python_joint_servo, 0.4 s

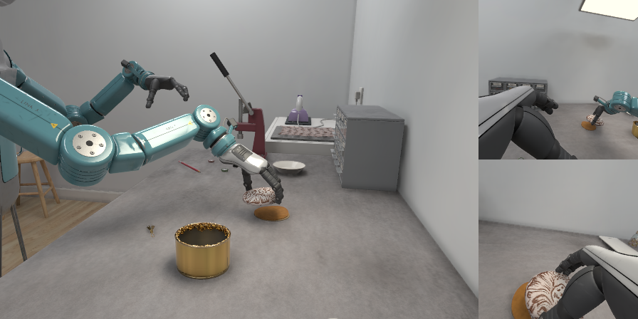R joints 62 24 -39 70 3 -80 99, 718 -323 825, 42 11 -90, 37 -93 6, 85, tips 15 -5 125, 21 91 126, 4 99 125. L joints 53 23 -11 97 78 -73 20, 580 105 1012, -12 -79 -60, -90 34 -27, 96, tips 15 12 123, 21 -106 124, 4 -106 125. Torso joints 219. Camera 317 -1096 1120, 39 89 -24, 92 -39 2
right.servo_j([1.081, 0.418, -0.675, 1.220, 0.046, -1.404, 1.734])
right.gripper.move(0.085)
right.move_thumb(0.015, -0.005, 0.125)
right.move_index(0.021, 0.091, 0.126)
right.move_middle(0.004, 0.099, 0.125)
left.servo_j([0.919, 0.400, -0.188, 1.699, 1.353, -1.282, 0.341])
left.gripper.move(0.096)
left.move_thumb(0.015, 0.012, 0.123)
left.move_index(0.021, -0.106, 0.124)
left.move_middle(0.004, -0.106, 0.125)
torso.move(0.219)

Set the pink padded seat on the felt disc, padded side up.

right.servo_j([1.129, 0.344, -0.691, 1.041, 0.015, -1.305, 1.743])
right.gripper.move(0.069)
right.move_thumb(0.015, 0.001, 0.126)
right.move_middle(0.004, 0.094, 0.125)
